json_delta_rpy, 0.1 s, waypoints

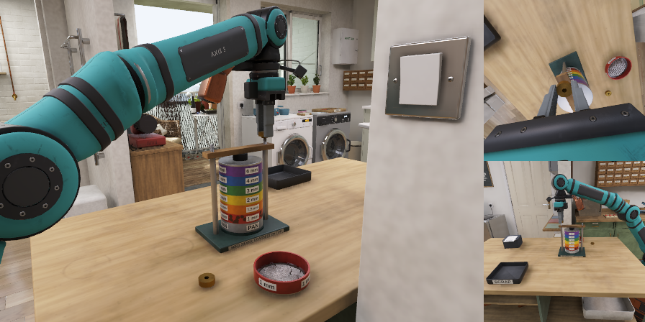R 948 -43 237, 0 0 -100, -54 -84 0, 27. Base. Camera 324 -435 342, 78 58 -23, 59 -81 -2

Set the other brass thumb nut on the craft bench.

{"arm": {"position": {"x": 3.7, "y": 29.8, "z": 5.2}, "rotation": {"roll": 0.2, "pitch": 0.2, "yaw": -16.3}, "grip": 0.14}}
